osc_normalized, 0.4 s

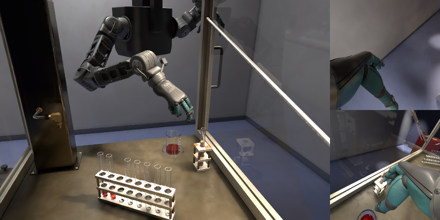R 636 -309 188, -3 35 -94, 100 3 -1, 61, tips 15 6 125, 24 81 125, 6 83 125, -10 40 66. L 365 148 445, 1 -12 -99, -67 -74 8, 96, tips 15 12 123, 21 -106 124, 4 -106 125, -13 -107 122. Camera 1180 -842 501, -71 60 -36, 64 77 0

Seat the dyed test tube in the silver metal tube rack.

[0.421, 0.125, 0.011, -0.161, -0.004, -0.189, 0.27, 0.004, 0.070, -0.001, -0.003, -0.037, -0.003, 0.000, -0.035, -0.003, -0.001, 0.001, -0.011, 0.000, 0.000, 0.000, 0.000, 0.000, 0.000, -1.00, 0.000, 0.000, 0.000, 0.000, 0.000, 0.000, 0.000, 0.000, 0.000, 0.000, 0.000, 0.000]
